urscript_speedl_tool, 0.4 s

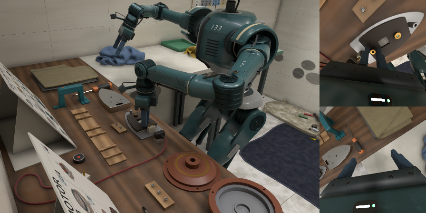R -203 377 1287, -47 87 -13, -26 0 97, 100. L -33 520 837, 1 100 0, 23 0 97, 20. Base. Camera 558, 2 48 88, 100 -4 0

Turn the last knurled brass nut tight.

speedl(in_tool([0.000, 0.000, 0.000, 0.00, 0.00, 0.00]), a=5) # right
rq_move(22) # right
speedl(in_tool([0.000, 0.000, 0.000, -0.01, 0.00, 1.05]), a=5) # left
rq_move(234) # left
set_base([0.000, 0.000, 0.000])
